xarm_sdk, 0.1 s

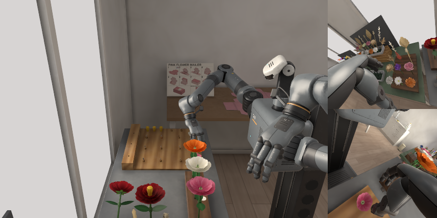R 380 -157 134, 0 1 -100, -32 95 1, 62, tips 17 7 124, 27 86 125, 6 85 125, -13 40 66. L 299 478 472, 1 0 -100, -82 -58 -1, 96, tips 17 13 122, 29 -106 123, 6 -107 125, -18 -107 121. Base. Camera 594 1067 910, -3 -91 -42, -100 4 -1
right.set_servo_cartesian([380.1, -157.2, 133.6, 179.7, 0.4, -161.3])
right.set_gripper_position(548)
right.move_thumb(17.1, 7.1, 123.8)
right.move_index(27.1, 85.8, 124.9)
right.move_middle(5.6, 85.2, 124.8)
right.move_ring(-13.1, 40.1, 65.6)
left.set_servo_cartesian([299.4, 478.2, 471.8, -179.6, 0.0, -54.9])
left.set_gripper_position(850)
left.move_thumb(16.9, 12.6, 122.0)
left.move_index(29.1, -106.0, 123.5)
left.move_middle(5.6, -106.9, 124.6)
left.move_ring(-18.0, -107.0, 121.0)
base.move(0.0, 0.0, 0.0)

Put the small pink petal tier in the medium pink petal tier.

right.set_servo_cartesian([377.9, -166.9, 108.5, 179.8, 0.4, -160.0])
right.set_gripper_position(540)
right.move_thumb(17.0, 8.5, 123.9)
right.move_index(27.1, 85.8, 123.9)
right.move_middle(5.6, 86.2, 124.8)
right.move_ring(-13.1, 40.1, 66.6)
left.set_servo_cartesian([299.5, 478.3, 471.7, -179.6, 0.0, -54.8])
